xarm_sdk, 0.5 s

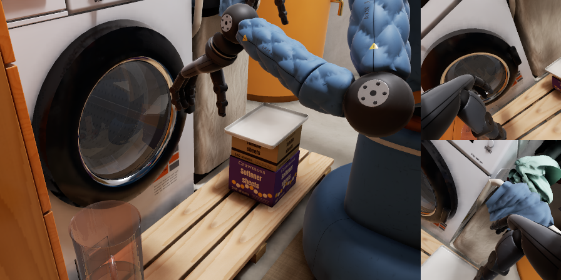R 504 4 630, 0 0 -100, 100 0 0, 96, tips 17 -13 122, 29 106 123, 6 107 125, -18 107 121. L 445 366 510, -5 0 -100, -100 0 5, 76, tips 17 1 124, 28 -92 125, 6 -93 125, -17 -92 121. Camera -51 1021 891, 51 -70 -50, -81 -59 1
right.set_servo_cartesian([503.8, 4.2, 630.4, -179.9, 0.0, 90.0])
right.set_gripper_position(850)
right.move_thumb(16.8, -12.7, 121.9)
right.move_index(29.1, 106.0, 123.5)
right.move_middle(5.6, 107.0, 124.6)
right.move_ring(-18.0, 106.8, 121.1)
left.set_servo_cartesian([445.2, 366.3, 509.7, 177.4, 0.2, -89.9])
left.set_gripper_position(677)
left.move_thumb(17.0, 0.5, 124.0)
left.move_index(27.7, -91.9, 125.0)
left.move_middle(5.6, -93.0, 124.6)
left.move_ring(-16.7, -92.3, 121.1)

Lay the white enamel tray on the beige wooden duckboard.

right.set_servo_cartesian([508.0, -99.8, 586.2, -179.9, 0.0, 90.0])
left.set_servo_cartesian([476.3, 258.5, 471.1, 172.0, 0.1, -90.3])
left.set_gripper_position(319)
left.move_thumb(17.0, -18.2, 124.0)
left.move_index(25.6, -68.7, 125.0)
left.move_middle(5.6, -69.2, 124.7)
left.move_ring(-14.6, -68.5, 121.1)
